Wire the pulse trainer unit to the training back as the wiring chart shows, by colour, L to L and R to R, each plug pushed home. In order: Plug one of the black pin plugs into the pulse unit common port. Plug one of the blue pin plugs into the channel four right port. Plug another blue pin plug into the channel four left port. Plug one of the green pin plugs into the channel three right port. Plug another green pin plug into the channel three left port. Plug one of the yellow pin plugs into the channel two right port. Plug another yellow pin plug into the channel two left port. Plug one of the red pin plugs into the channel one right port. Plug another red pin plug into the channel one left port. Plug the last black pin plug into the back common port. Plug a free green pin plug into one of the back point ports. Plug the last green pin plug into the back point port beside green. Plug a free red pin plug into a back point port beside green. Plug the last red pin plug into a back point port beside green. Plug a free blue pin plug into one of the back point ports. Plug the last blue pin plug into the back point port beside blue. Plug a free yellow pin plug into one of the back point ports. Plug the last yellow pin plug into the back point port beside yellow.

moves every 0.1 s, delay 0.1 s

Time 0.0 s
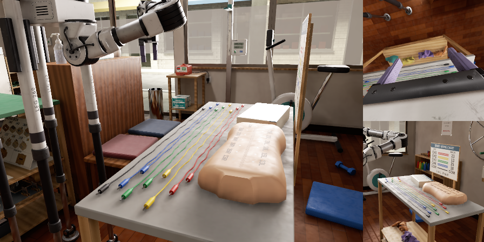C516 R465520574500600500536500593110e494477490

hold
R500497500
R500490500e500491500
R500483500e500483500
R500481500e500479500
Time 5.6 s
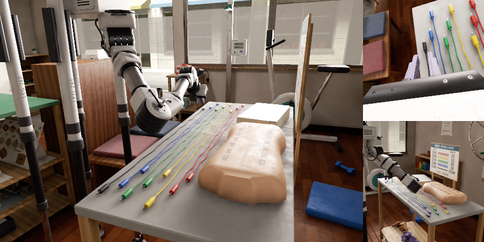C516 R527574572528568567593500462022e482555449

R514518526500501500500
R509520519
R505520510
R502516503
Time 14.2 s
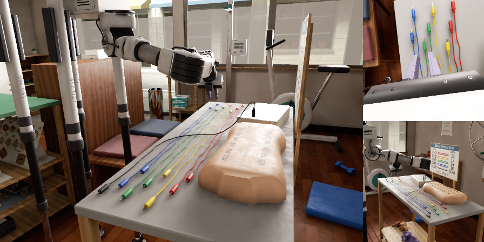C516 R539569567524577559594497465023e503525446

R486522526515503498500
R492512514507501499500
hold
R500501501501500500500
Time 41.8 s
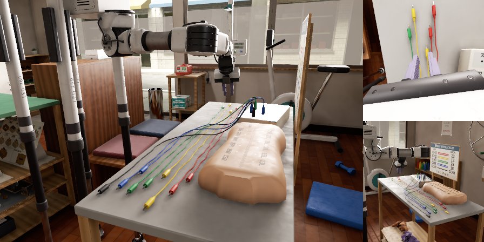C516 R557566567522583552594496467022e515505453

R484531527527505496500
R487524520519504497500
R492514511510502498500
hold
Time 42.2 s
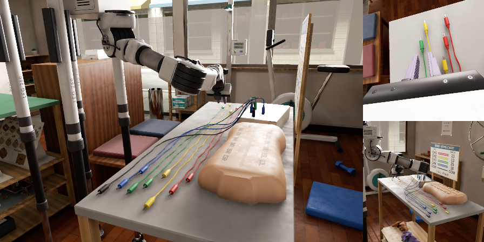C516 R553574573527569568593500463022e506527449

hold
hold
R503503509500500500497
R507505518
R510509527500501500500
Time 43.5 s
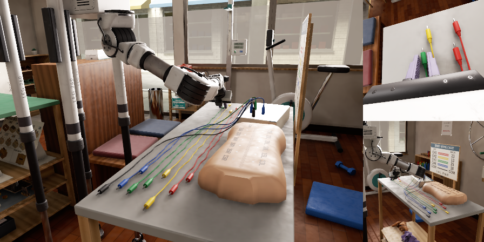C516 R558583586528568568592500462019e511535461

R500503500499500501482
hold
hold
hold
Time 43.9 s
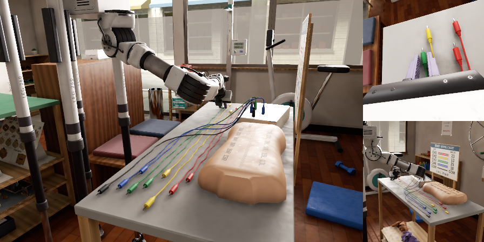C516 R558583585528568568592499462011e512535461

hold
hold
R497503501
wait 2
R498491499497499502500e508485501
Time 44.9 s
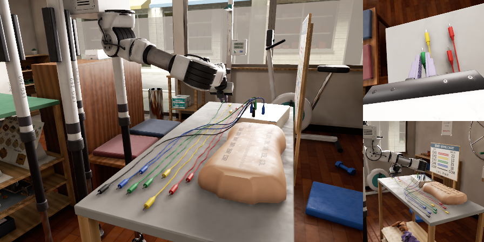C516 R559569582523580556594497465011e520517463

R515447470471493505500
R521458458468493505500
R525470450467492506500
R528484444466492506500
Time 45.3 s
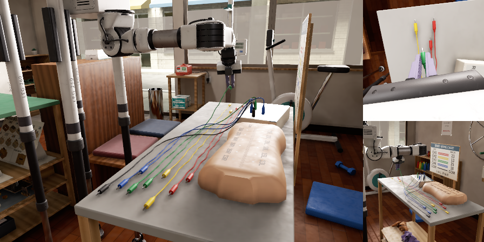C516 R566551568513597521597492477011e526490471

R529493442466493506500
R530498440466493506500
R531499439466493506500
R531501437466492506500
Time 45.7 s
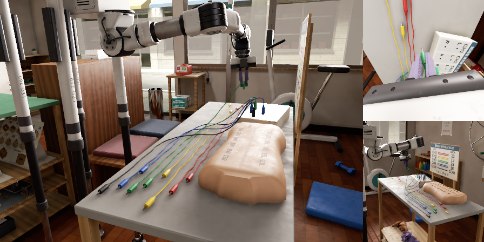C516 R579549542504596471600494492011e529480482

R530504435467492505500
R526512436470493505500
R521519441473494504500
R513524456481495503500
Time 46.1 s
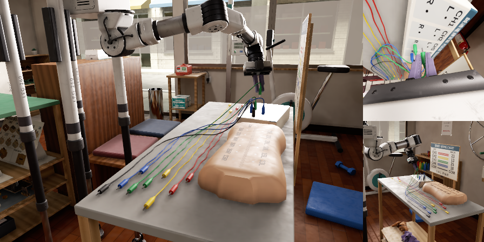C516 R587553521501580441600499501011e531480490

R506522471488497501500
R502514486
R500506495498499500500
R500501499
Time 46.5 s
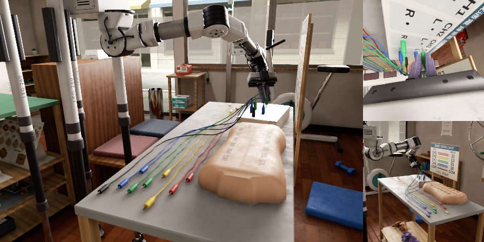C516 R589558513502574432600501504011e531483490

R500501499
hold
hold
R500504499500501500500
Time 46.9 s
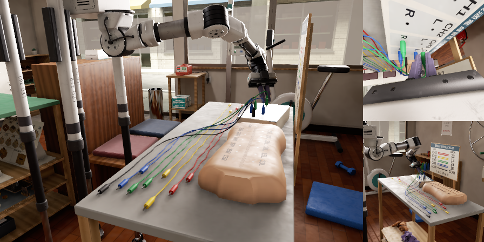C516 R589559513502574432600501504011e531483490

R501507499
R501508499
R500506500
R500504500
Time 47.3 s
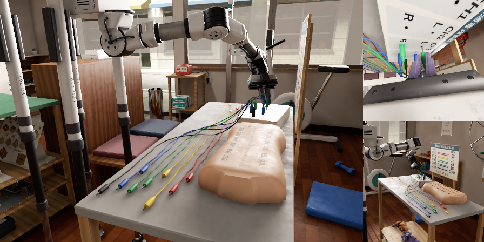C516 R589561513502574432600501504011e532485491

R500505500
R500508500
R500512500501500500500
R500514501
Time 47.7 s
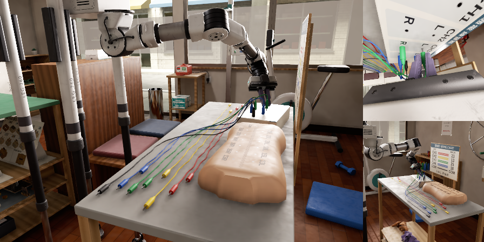C516 R589564512502573432600501503011e532487491

R500513501
R500512501
R500509501
R500503501
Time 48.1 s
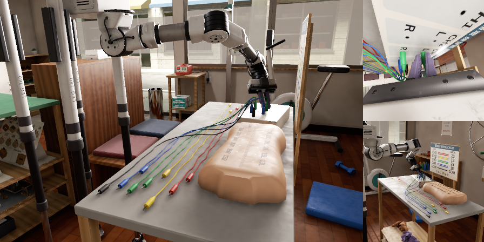C516 R589565512502573432600500503011e532488492

R500499501
hold
R500498501
hold
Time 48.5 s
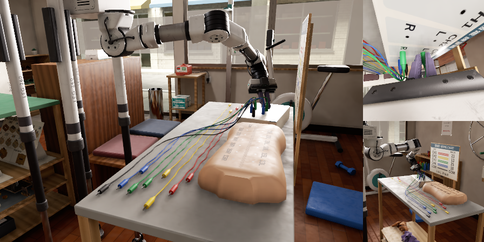C516 R589565512502574433600501504011e532487491

hold
R500498502500500500511
hold
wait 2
R500499501
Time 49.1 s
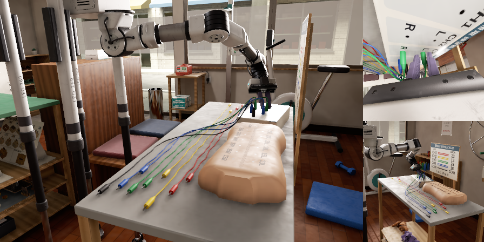C516 R589565513502574433600501504022e532487491

hold
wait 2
R500491508
R499482518503501499500
R495475534512503498500
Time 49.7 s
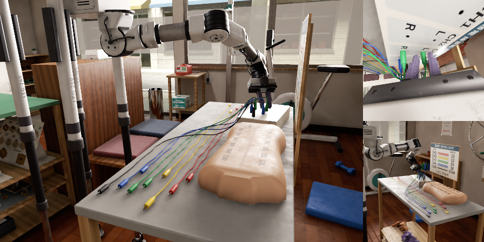C516 R589563515502574433600501503022e532485492

R490476544521505496500e496491487
R485482550528506495500e494493478
R482490551531507495500e492499471
R480495550532507495500
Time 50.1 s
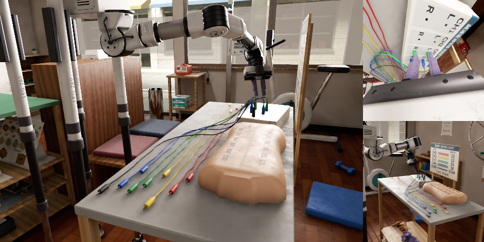C516 R585555532503590457600495496022e530482485

R480499549532507495500
R480502547532507495500
R480504546532507495500
R480508545532507495500
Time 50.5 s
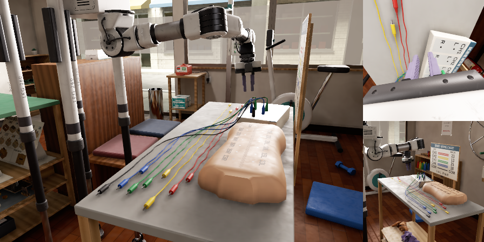C516 R577554551508600498598491484022e527488473

R480512545533507495500
R481519545533507495500
R481525544533507495500
R481531542531507495500
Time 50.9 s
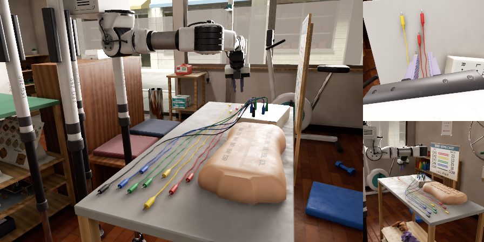C516 R570560569518590539596494472022e522505463

R482533539529506495500
R485529532522504496500
R489522523515502498500
R494512512507501499500
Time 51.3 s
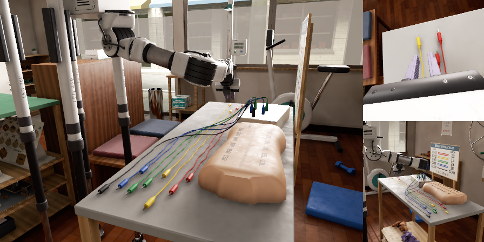C516 R564572582526571565593499463022e515526461

R498506504
hold
hold
hold
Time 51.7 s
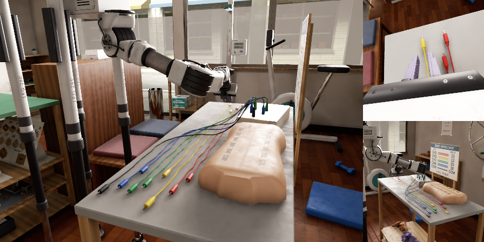C516 R563574584527569568593500463022e515529461

hold
R504502509500501500497
R508505519
R511509528
R513512529501501499500
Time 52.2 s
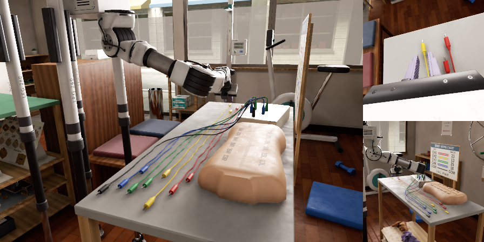C516 R566576591527569567593500462019e518530467

R510515522
R506516513
R502513505
R500510502
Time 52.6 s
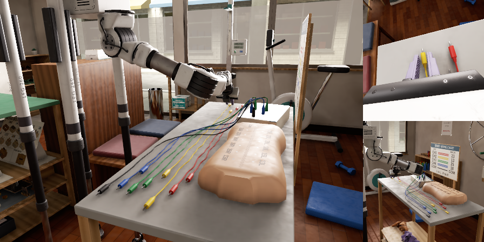C516 R569582597528568568592500462019e519534474

R500506500
hold
hold
R500504500499500501481
hold
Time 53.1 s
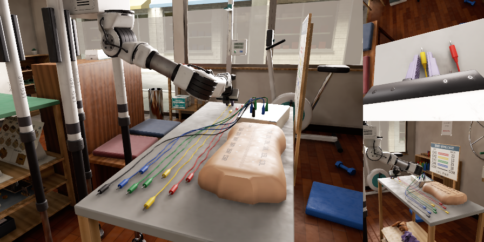C516 R569583597529567568592499462019e519535474

hold
hold
hold
hold
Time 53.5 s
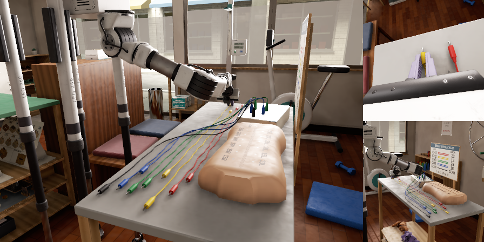C516 R569583597529567568592499461011e519534474

hold
hold
R498490498496499502500
R499476495490498503500
R504456488481496503500
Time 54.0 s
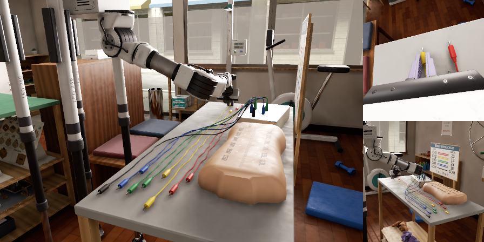C516 R569580597528570566592499462011e522529474

R506447482472494505500
R510448470467492506500
R512458461465492507500
R514472451464492507500
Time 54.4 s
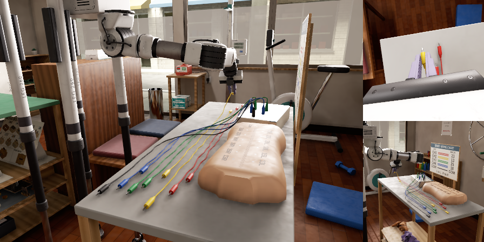C516 R572561588518591537596493471011e531501482

R515483447464492506500
R516493444464492506500
R517497443464492506500
R518499442464492507500
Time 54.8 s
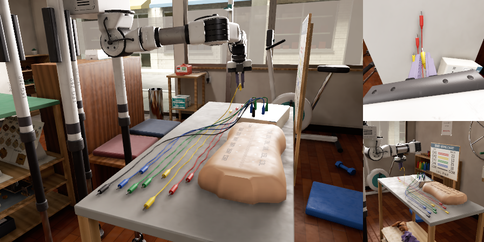C516 R577554567508599492599491486011e532487493

R518500440464492507500
R517503437465492506500e501490524
R515507436467492505500e501492520
R511510446475494504500
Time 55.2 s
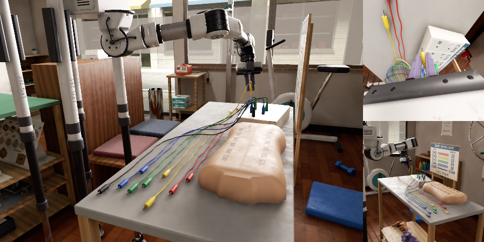C516 R584555544502585448600497500011e533483503

R506513461484497503500
R502510479492498501500
R501505492
hold
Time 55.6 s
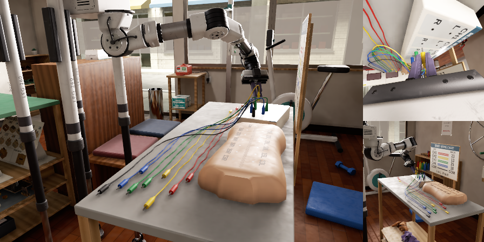C516 R586558530502574432600501504011e533484503

R500500500
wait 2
R501503500
R501507499500501499500
R501509499
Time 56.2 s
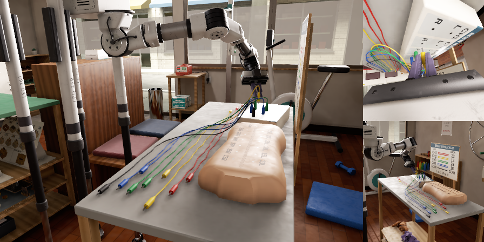C516 R586559530502573432600501504011e533485503

R500506500
R500504500
R500504500
R500507500
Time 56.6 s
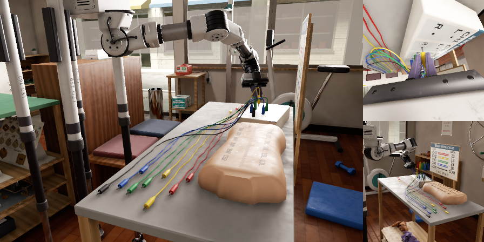C516 R586562530503573432600500504011e534486503

R500510500
R500514501500500500500
R500515501
R500512501
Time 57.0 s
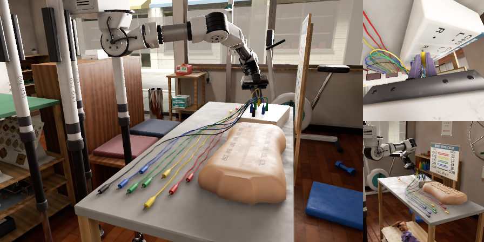C516 R586564530502572431600500503011e534488505

hold
R500504501
R500500501
R500499501
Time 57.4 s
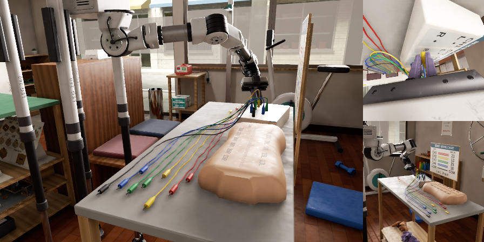C516 R586565530502572431600500503011e534489504

R500498502
hold
hold
R500498502501500500511
hold
